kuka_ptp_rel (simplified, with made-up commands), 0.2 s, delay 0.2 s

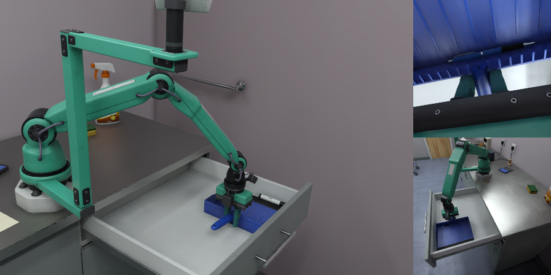R joints 39 64 77 39 -44, 432 -353 22, 0 0 -100, 8 -100 0, 22. Camera -476 -976 758, 71 59 -38, 65 -76 5

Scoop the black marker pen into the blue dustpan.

PTP_REL {A1 -0.31, A2 0.57, A3 -1.09, A4 0.52, A5 0.31}
GRIP(0.0)
